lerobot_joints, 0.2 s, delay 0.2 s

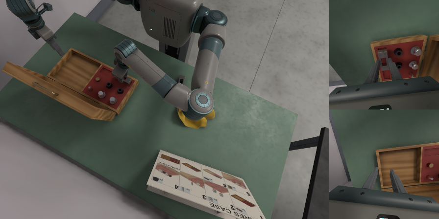R joints 102 71 -82 116 -78 105 -117, 482 -419 127, 0 0 -100, 26 97 0, 44. L joints 94 17 -80 120 95 -84 14, 443 -66 85, 0 -26 -97, 100 0 0, 32. Torso joints 558. Base. Camera 773 308 900, -32 -12 -94, -46 89 4
{"right_j1.pos": 102.1, "right_j2.pos": 70.8, "right_j3.pos": -82.3, "right_j4.pos": 116.3, "right_j5.pos": -77.6, "right_j6.pos": 105.3, "right_j7.pos": -117.5, "right_grip.pos": 34, "left_j1.pos": 93.5, "left_j2.pos": 16.8, "left_j3.pos": -79.7, "left_j4.pos": 119.8, "left_j5.pos": 95.0, "left_j6.pos": -83.6, "left_j7.pos": 14.0, "left_grip.pos": 25, "t1.pos": 558.2, "forward.pos": 0.0, "left.pos": 0.0, "turn_left.pos": 0.0}

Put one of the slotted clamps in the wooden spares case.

{"right_j1.pos": 102.0, "right_j2.pos": 70.9, "right_j3.pos": -82.3, "right_j4.pos": 116.3, "right_j5.pos": -77.6, "right_j6.pos": 105.2, "right_j7.pos": -117.5, "right_grip.pos": 34, "left_j1.pos": 92.5, "left_j2.pos": 16.7, "left_j3.pos": -80.5, "left_j4.pos": 120.3, "left_j5.pos": 93.6, "left_j6.pos": -83.0, "left_j7.pos": 14.3, "left_grip.pos": 0, "t1.pos": 558.4, "forward.pos": 0.0, "left.pos": 0.1, "turn_left.pos": 0.0}
